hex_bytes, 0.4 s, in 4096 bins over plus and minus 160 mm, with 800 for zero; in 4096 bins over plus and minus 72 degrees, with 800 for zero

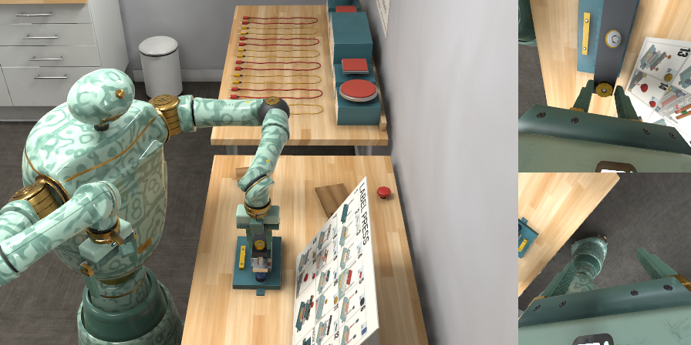R -345 1004 954, 0 100 0, -55 0 -84, 110. L -32 1189 1234, 2 100 1, 99 -2 -10, 38. Base. Camera 2147, -2 61 79, 100 3 0

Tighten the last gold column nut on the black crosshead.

8008008008008008000008097FF7F68048072B0A76800800800
